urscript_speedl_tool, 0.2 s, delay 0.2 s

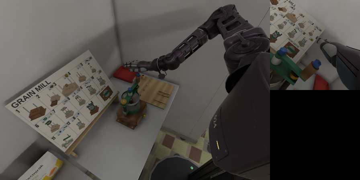R -9 483 538, -46 89 6, -83 -45 33, 25, tips 46 87 62, 22 120 82, 3 129 86, -15 121 82, -34 103 71. Base. Camera 742, -3 74 67, 100 4 0

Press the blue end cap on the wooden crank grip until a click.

speedl(in_tool([-0.082, -0.054, -0.072, 0.00, 0.00, 0.00]), a=5)
rq_move(178)
set_thumb([0.000, 0.000, 0.000])
set_index([0.000, 0.000, 0.000])
set_middle([0.000, 0.000, 0.000])
set_ring([0.000, 0.000, 0.000])
set_little([0.000, 0.000, 0.000])
set_base([0.000, 0.000, 0.00])
